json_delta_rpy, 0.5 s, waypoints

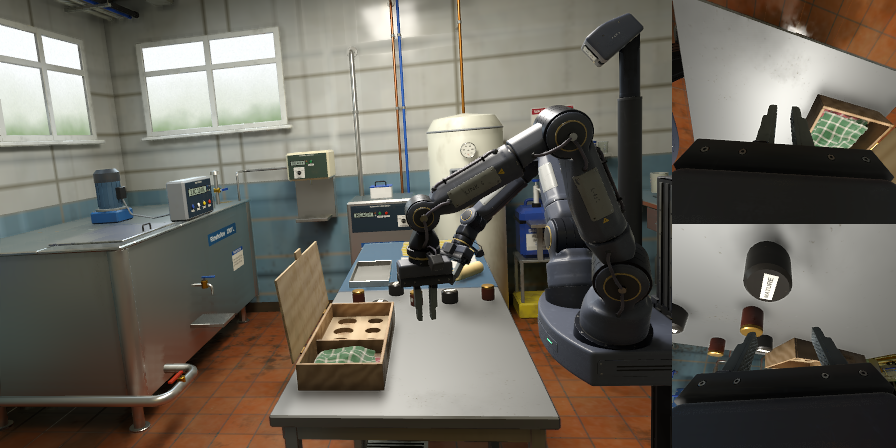R 413 -396 955, 50 36 -78, -61 79 -3, 72. L 473 256 1051, 2 -10 -100, 98 19 0, 18. Base. Camera 468 1398 1433, 16 -98 -15, -99 -15 -8

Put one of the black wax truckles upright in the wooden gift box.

{"right": {"position": {"x": -20.4, "y": -38.0, "z": -6.0}, "rotation": {"roll": 2.1, "pitch": -0.6, "yaw": -4.1}}, "left": {"position": {"x": 0.3, "y": -0.2, "z": -0.1}}, "base": {"forward": -0.1, "left": 0.1, "turn_left": 0.0}}
